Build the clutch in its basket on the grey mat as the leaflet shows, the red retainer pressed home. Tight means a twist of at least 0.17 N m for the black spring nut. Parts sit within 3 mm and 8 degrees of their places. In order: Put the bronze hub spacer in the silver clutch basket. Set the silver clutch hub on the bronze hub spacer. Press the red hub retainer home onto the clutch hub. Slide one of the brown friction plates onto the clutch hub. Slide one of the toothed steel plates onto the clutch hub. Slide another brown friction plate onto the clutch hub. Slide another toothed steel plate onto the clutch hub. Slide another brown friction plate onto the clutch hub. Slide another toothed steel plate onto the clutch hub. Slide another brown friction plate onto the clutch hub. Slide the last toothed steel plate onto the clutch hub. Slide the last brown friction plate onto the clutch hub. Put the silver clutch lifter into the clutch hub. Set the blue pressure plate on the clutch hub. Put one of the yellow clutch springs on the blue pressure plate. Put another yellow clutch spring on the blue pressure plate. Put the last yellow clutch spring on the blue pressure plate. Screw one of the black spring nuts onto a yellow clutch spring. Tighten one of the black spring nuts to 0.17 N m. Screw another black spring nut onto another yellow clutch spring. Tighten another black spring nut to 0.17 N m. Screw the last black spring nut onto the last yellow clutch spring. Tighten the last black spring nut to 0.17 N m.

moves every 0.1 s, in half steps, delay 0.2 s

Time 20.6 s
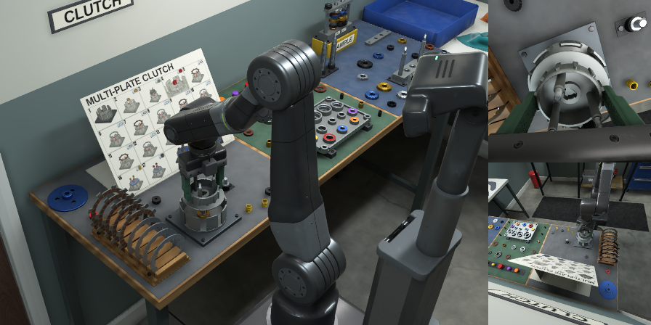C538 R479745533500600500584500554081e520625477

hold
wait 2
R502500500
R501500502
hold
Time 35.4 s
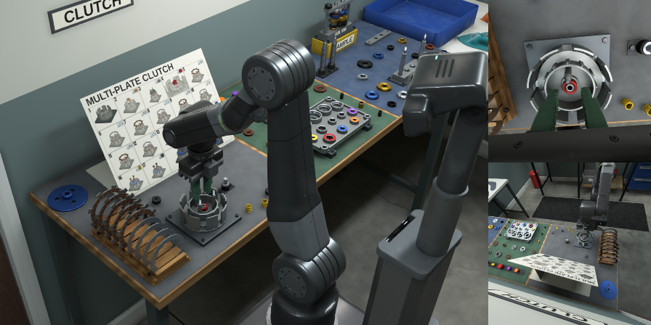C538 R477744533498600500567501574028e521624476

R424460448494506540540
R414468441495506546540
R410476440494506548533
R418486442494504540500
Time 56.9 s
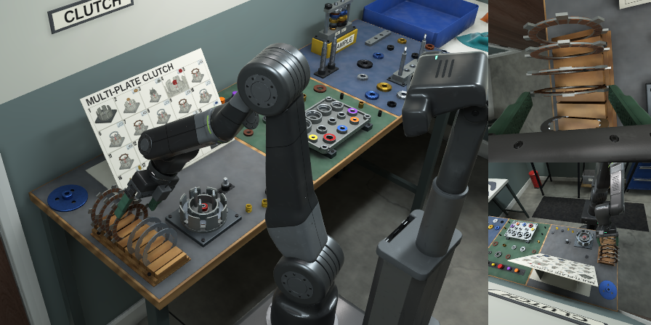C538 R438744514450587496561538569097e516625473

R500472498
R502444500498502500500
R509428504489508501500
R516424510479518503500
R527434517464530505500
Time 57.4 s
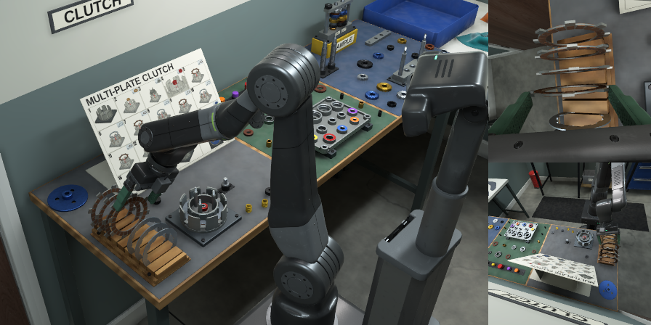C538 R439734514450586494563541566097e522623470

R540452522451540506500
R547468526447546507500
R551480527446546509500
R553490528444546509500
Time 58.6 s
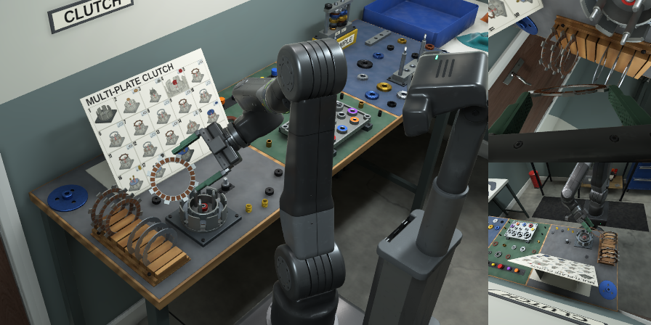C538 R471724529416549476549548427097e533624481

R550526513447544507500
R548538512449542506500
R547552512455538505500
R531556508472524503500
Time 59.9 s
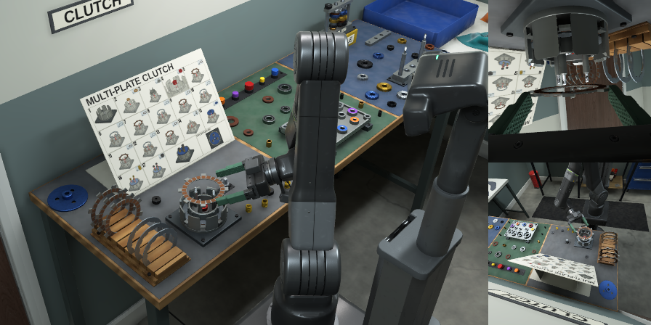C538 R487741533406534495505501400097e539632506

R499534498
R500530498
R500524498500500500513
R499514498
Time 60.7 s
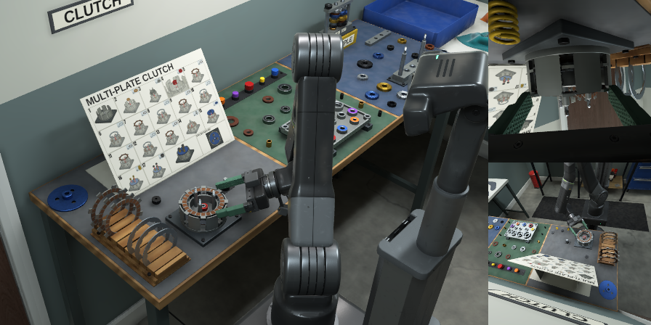C538 R487751534406533495506500400108e539639518

hold
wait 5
R497474495504496499500
R494448490511492499500
R487442476526480496500
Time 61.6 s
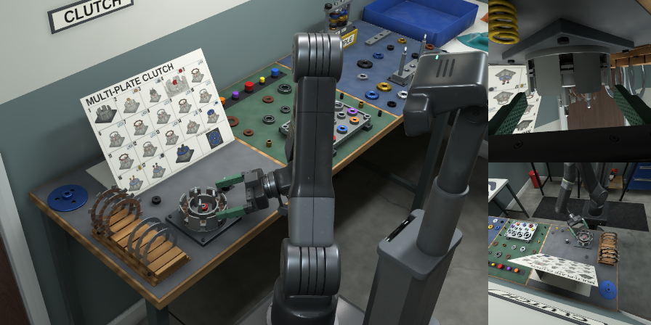C538 R487749534406533494507501400110e539637515

R480450466541466494500
R476464463549460494500
R476476463551458494500
R476484463549456492500
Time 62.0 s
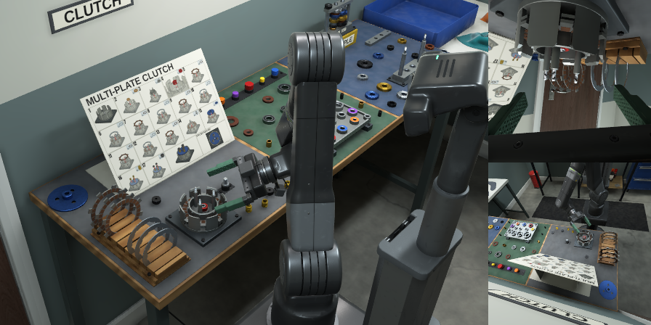C538 R483738527410540484529527408110e535628498

R475490461549458492500
R475492461551458492500
R475494461551458492500
R474496463551458494500
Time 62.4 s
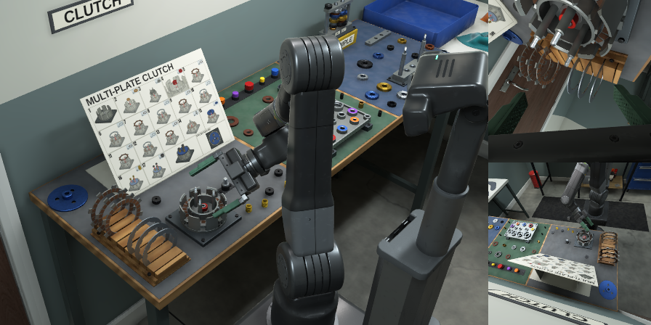C538 R478735519420554474557555439110e532625484

R476500463551458494500
R476502465549458492500
R474502465549458492500
R474504465551458492500
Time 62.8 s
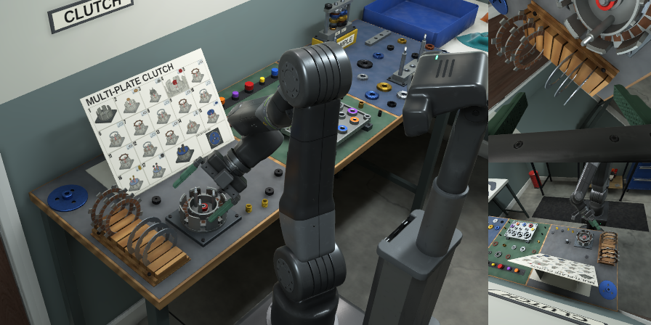C538 R472735511432569474573567486110e533622470

R476506465551458492500
R475508467551460492500
R475512469549460494500
R470520464547460493500
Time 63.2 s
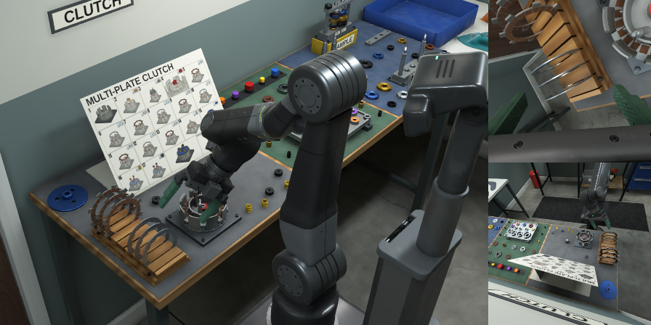C538 R466737503444581484573557536110e538622461

R466530463541466494500
R471536468526478496500
R483536479511492499500
R492522490
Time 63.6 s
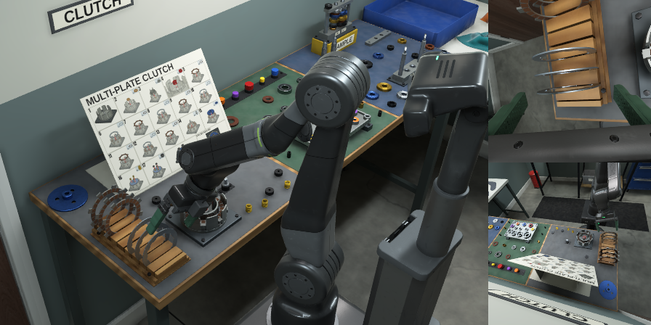C538 R459743496451587495562539568110e537622461

hold
hold
hold
hold
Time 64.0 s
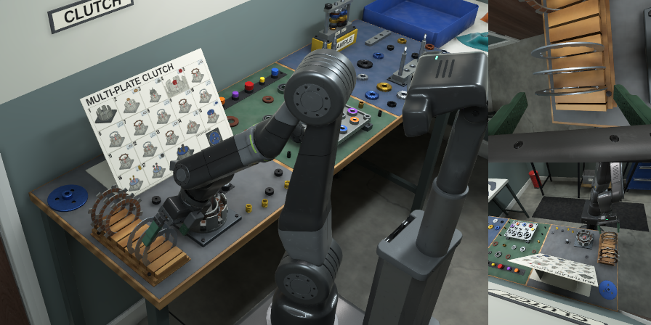C538 R458746494451587496562538568110e534622462

hold
hold
R500500502
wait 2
R502500500
hold
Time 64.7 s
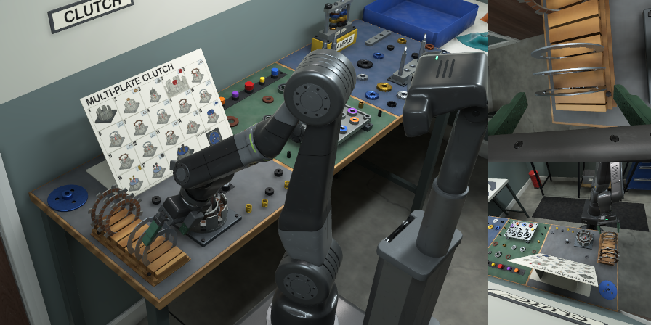C538 R458746495451587496562538568110e534622462

R499510498
R494530490
R489540487
R488538489
R494528492
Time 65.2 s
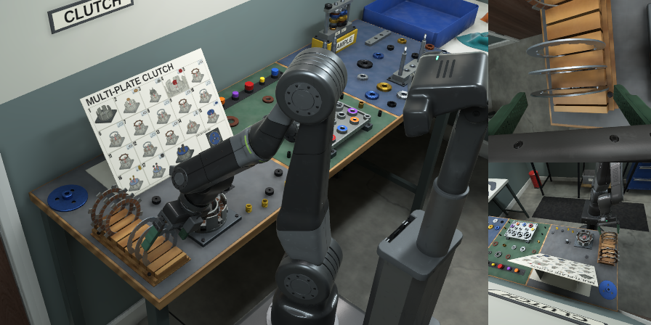C538 R457751493451587496562538568110e528622464

R499512496
R500502498
hold
R500500500500500500470
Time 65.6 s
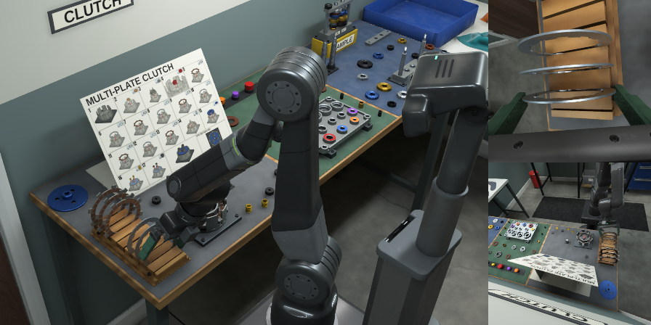C538 R456755492451587496562538568110e523623466

hold
hold
hold
hold
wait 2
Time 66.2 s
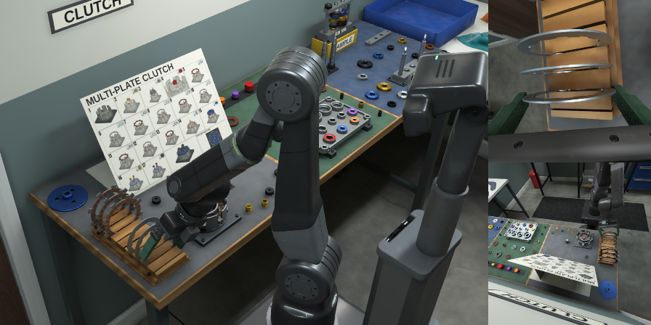C538 R456755492451587496562538568107e523623466

hold
R500474498
R500448500
R503432503492504500500
R507430512483510496500
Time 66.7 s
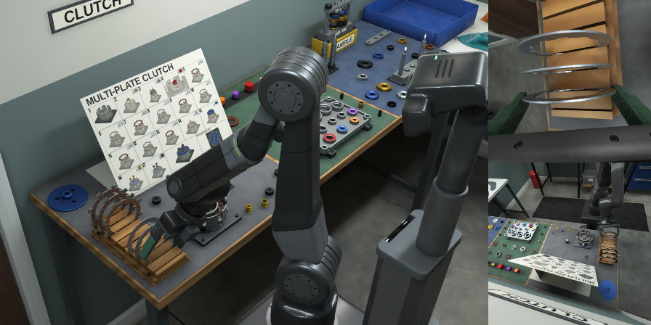C538 R456751492451587496562538568107e529622464

R514440526465520491500
R520456536450528487500
R522470543442532485500
R524478545440534485500
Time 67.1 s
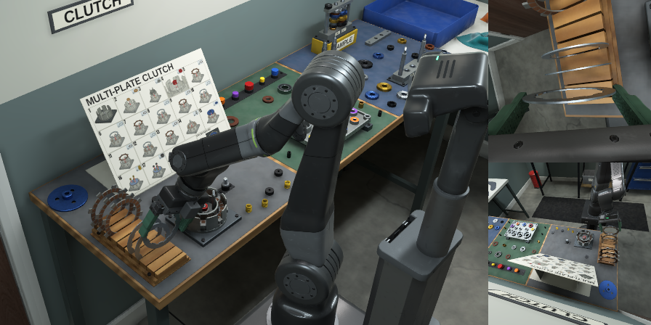C538 R458738496454587484571547552107e536622462

R526484546440534485500
R526490546442532485500
R525494548442532485500
R527496548440534485500
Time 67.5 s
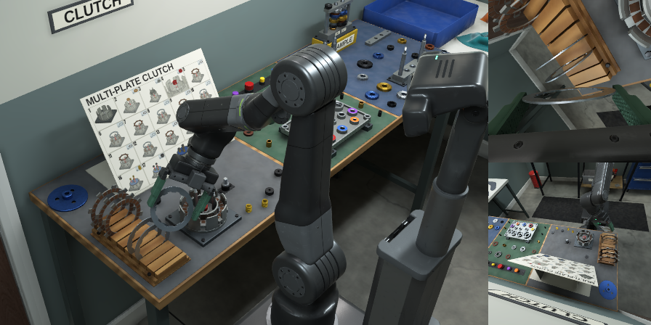C538 R464733506456579457585552508107e526624475

R527498548442534485500
R525500548442532485500
R525502548442532485500
R525506549442532485500
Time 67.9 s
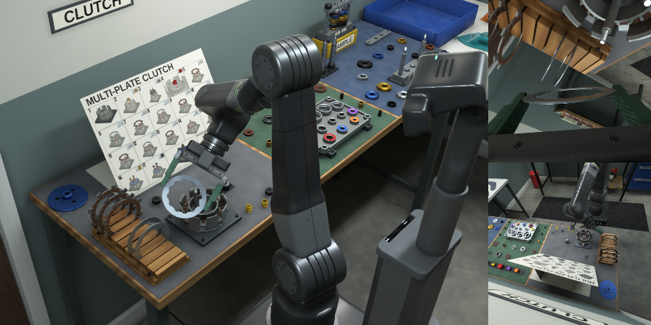C538 R470732517450560438586536465107e520629495

R529516550450530487500
R529526550459524490500
R518532533477514494500
R507534512492504498500
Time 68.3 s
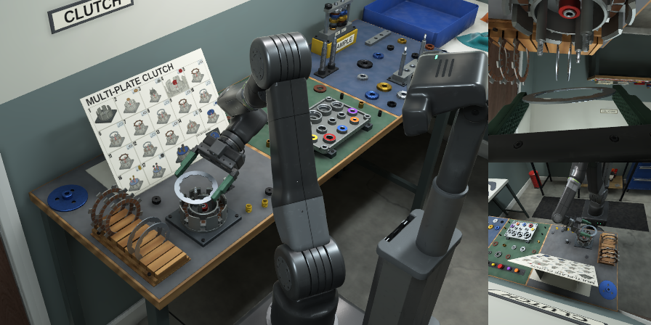C538 R476735528439538430577506436107e521639516

R502520499
hold
hold
hold
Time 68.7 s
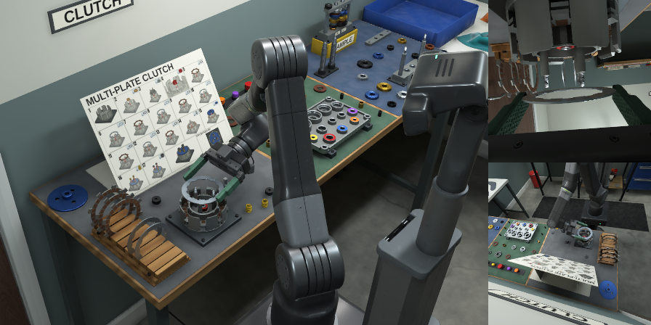C538 R477741532437534430575500433107e521642521

hold
hold
hold
R499498496
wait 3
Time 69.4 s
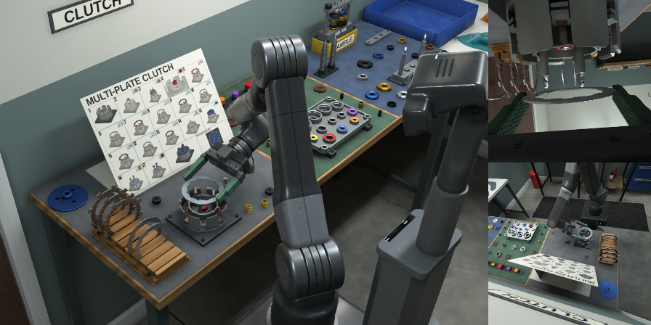C538 R477741532437534430575500433107e520642521

R501512496
R503526497498500500500
R500532498
R500532500
R500526498
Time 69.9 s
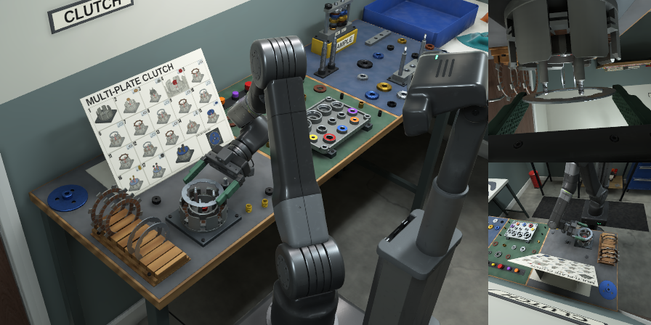C538 R477744531437533429575499433107e519645524

R501520496500500502510
R501512496
R500504498
R500500498
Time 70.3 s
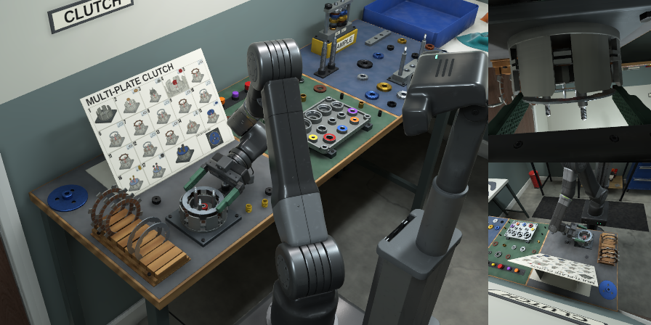C538 R477750531437532429575500434107e518648528

hold
hold
hold
hold
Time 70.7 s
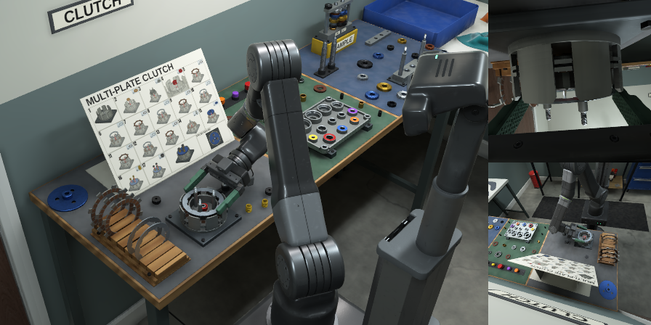C538 R477750532437532429575500434110e518649528

hold
R499470498506498501500
R493444494514494503500
R482438489531484508500
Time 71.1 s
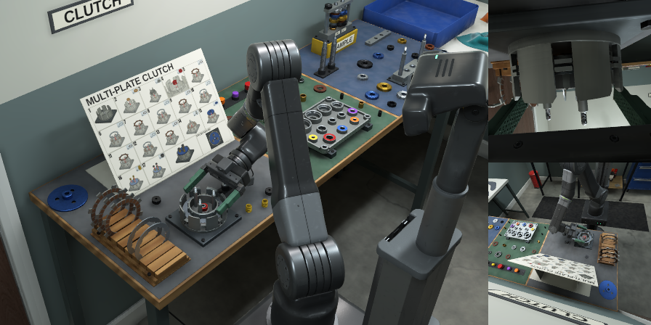C538 R477748532437533429575501434110e519647526

R470444488548472512500
R462456488558466515500
R460466488560466515500
R458472487560468515500
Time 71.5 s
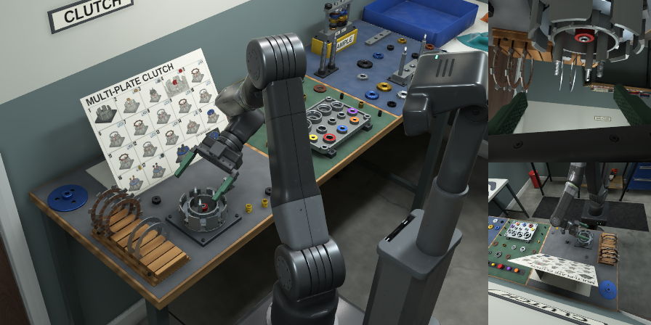C538 R471736530447552433585527454110e518636508

R455476489560468515500
R453480488560466515500
R449482489560466515500
R447484489560468515500
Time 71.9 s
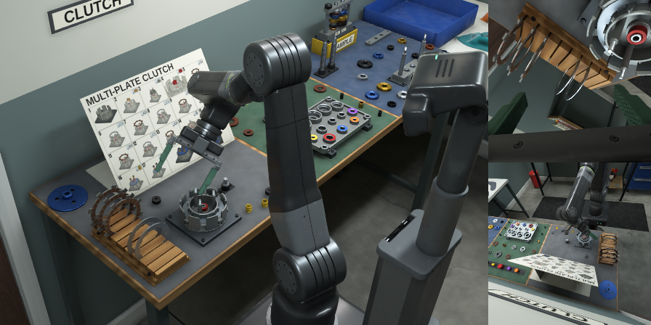C538 R461731528455574450587549495110e518628491

R447486489558468515500
R447490489558466515500
R445494488558468517500
R440504485554470516500
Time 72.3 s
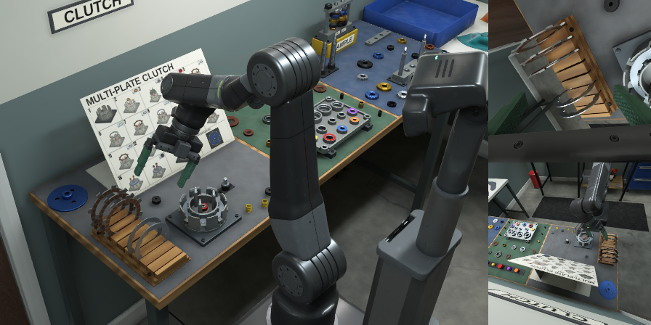C538 R449728525456586475576551540110e521625478

R441514481547476512500
R455526481527486507500
R475532483509494504500
R489524493
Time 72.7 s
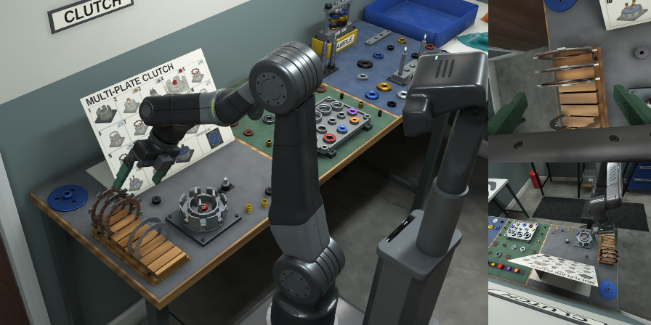C538 R437731522451587495562539568110e520624473

R499508498
R502500499500502500500
hold
hold
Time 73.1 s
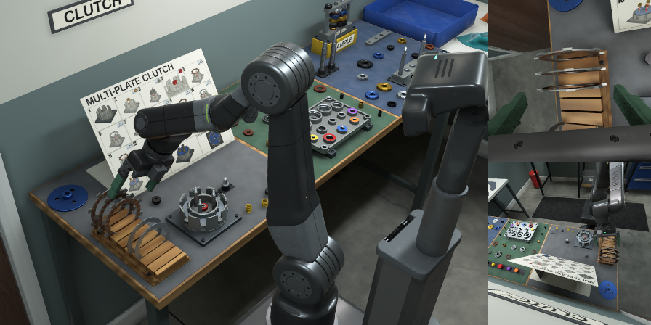C538 R435734521450587496562539568110e518625473

hold
hold
R502498500
R501500502
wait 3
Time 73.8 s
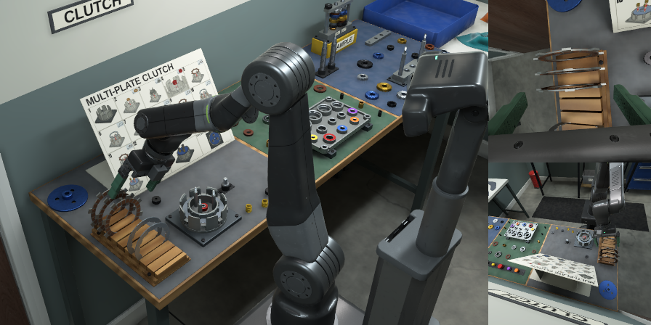C538 R435735521451587496562539568110e517625473

R496518493
R491536487
R489540487
R493534488
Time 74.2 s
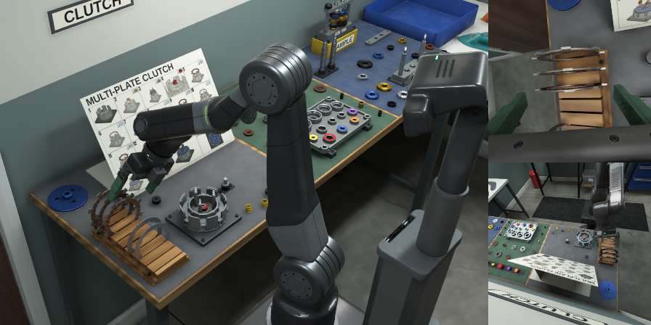C538 R434739520451587496562539568110e515626475

R498520493
hold
hold
R500500498500500500470
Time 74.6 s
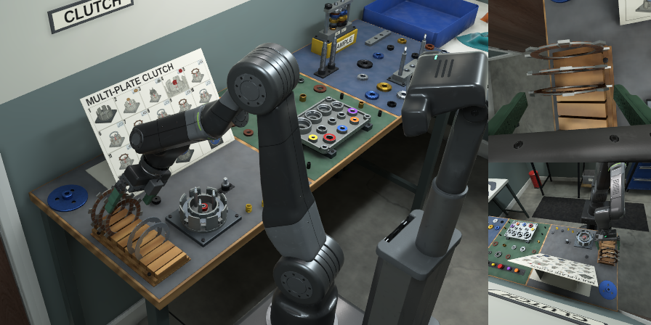C538 R433744518451587496562538568110e511627476

hold
hold
hold
hold
hold
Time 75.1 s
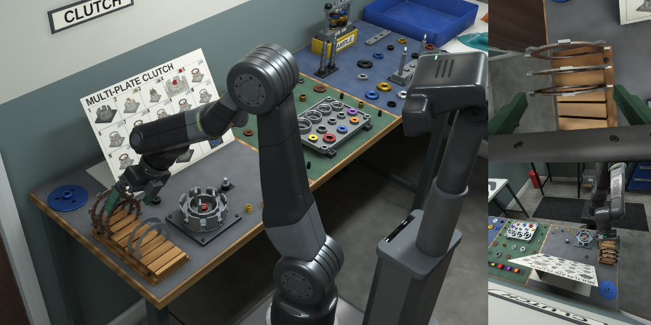C538 R433744518451587496562538568097e511627476

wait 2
R502476500
R502450500
R508434502496504501500
R516434504487510503500
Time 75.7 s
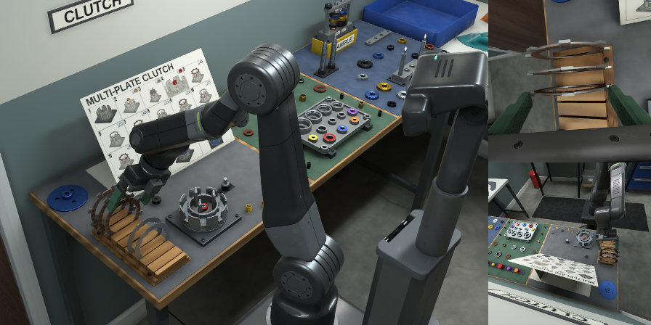C538 R433740518451587496562538568097e514626474

R530446514472524505500
R545460519457536506500
R550474523451540506500
R550484521449542508500
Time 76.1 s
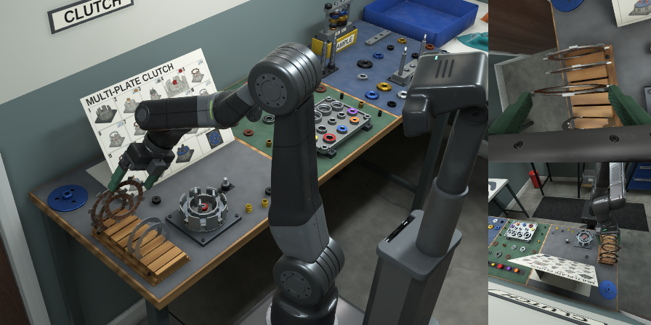C538 R438728520447584489569550552097e523624472

R551494519449542508500
R553498518449542508500
R555500518449542506500
R556502516449542506500
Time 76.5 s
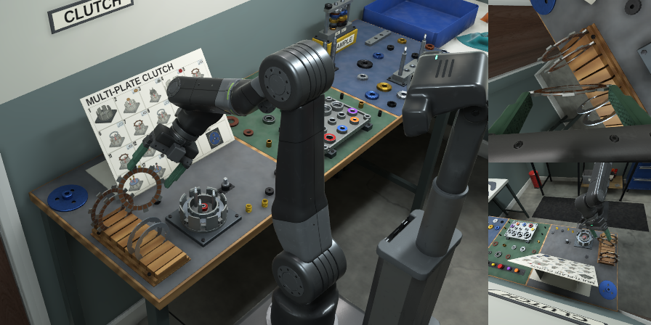C538 R449725525437574477575566505097e526624476

R554504514449542508500
R552506513449542508500
R553510511449542506500
R553510509451542506500
